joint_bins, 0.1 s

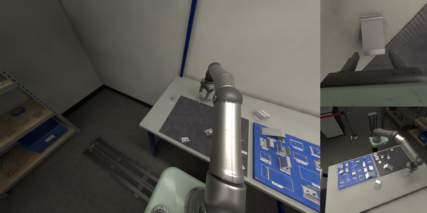R joints -16 61 -4 47 4 75 59, 715 176 63, -3 0 -100, -72 -69 2, 76. Torso joints 507. Base. Camera 0 186 661, 56 30 -77, 47 -88 0

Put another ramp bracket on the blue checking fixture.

128 130 128 130 128 125 127 177 128 128 128 128
